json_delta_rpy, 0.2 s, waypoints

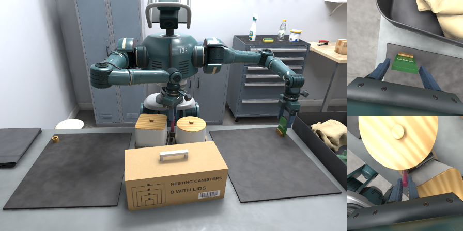R 258 8 121, -2 -1 -100, 86 -50 -1, 15. L 256 556 88, 0 0 -100, 100 5 0, 78. Base. Camera 1255 -32 696, -87 4 -49, 4 100 0

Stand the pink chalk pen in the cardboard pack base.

{"right": {"position": {"x": -0.1, "y": 0.0, "z": -5.0}, "grip": 0.07}, "base": {"forward": 0.0, "left": 0.1, "turn_left": 0.0}}
